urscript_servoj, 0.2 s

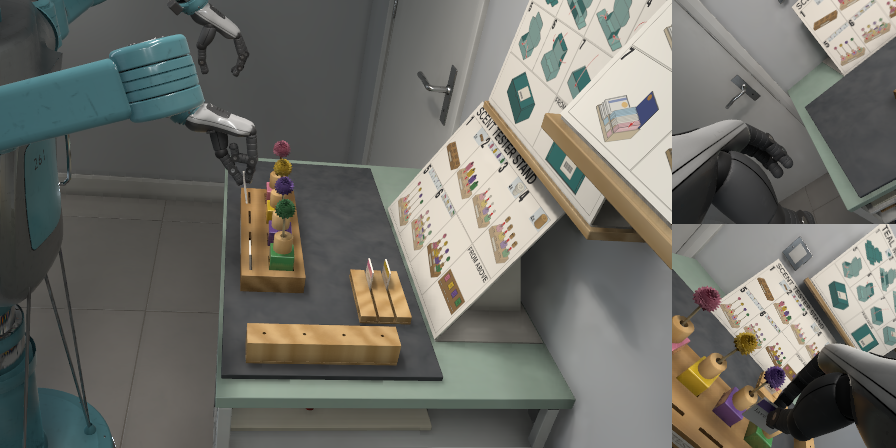R joints 122 11 -106 121 57 -98 111, 474 -37 169, 28 -19 -94, 96 -5 29, 0, tips 15 41 124, 16 54 125, 6 45 63. L joints 106 87 -74 131 76 -85 53, 423 372 212, -1 0 -100, -99 -17 1, 50, tips 15 -14 124, 24 -79 125, 6 -79 125. Torso joints 268. Base. Camera 438 -1062 715, 17 84 -52, 98 -12 13
servoj([2.1357, 0.1910, -1.8554, 2.1171, 1.0027, -1.7126, 1.9446]) # right
rq_move(255) # right
set_thumb([0.015, 0.041, 0.124]) # right
set_index([0.016, 0.054, 0.125]) # right
set_middle([0.006, 0.045, 0.063]) # right
servoj([1.8554, 1.5242, -1.2931, 2.2915, 1.3266, -1.4893, 0.9236]) # left
rq_move(122) # left
set_thumb([0.015, -0.014, 0.124]) # left
set_index([0.024, -0.079, 0.125]) # left
set_middle([0.006, -0.079, 0.125]) # left
set_torso([0.268])
set_base([0.000, 0.000, 0.0000])

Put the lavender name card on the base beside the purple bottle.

servoj([2.0623, 0.1529, -1.9463, 2.0811, 0.9115, -1.6744, 1.9927]) # right
rq_move(254) # right
set_thumb([0.015, 0.049, 0.121]) # right
set_index([0.017, 0.046, 0.122]) # right
servoj([1.8578, 1.5249, -1.2950, 2.2914, 1.3275, -1.4886, 0.9232]) # left
rq_move(123) # left
set_thumb([0.016, -0.014, 0.124]) # left
set_index([0.024, -0.080, 0.125]) # left
set_middle([0.006, -0.078, 0.125]) # left
